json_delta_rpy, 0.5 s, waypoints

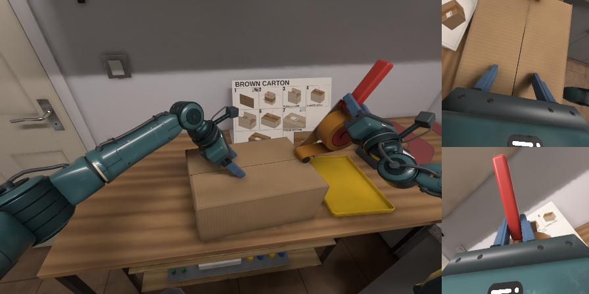R 519 -456 325, 95 -13 29, -1 -92 -38, 22. L 515 -148 165, 0 -59 -81, -100 0 0, 71. Base. Head -12 38. Camera 112 -17 553, 77 -17 -61, -21 -98 0

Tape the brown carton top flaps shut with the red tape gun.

{"right": {"position": {"x": -0.7, "y": 92.2, "z": 20.0}, "rotation": {"roll": -20.7, "pitch": 0.5, "yaw": 0.1}, "grip": 0.00}, "left": {"position": {"x": 0.0, "y": 0.0, "z": -8.0}, "rotation": {"roll": 0.5, "pitch": -0.2, "yaw": -0.1}}, "base": {"forward": 0.0, "left": -0.2, "turn_left": 0.0}}
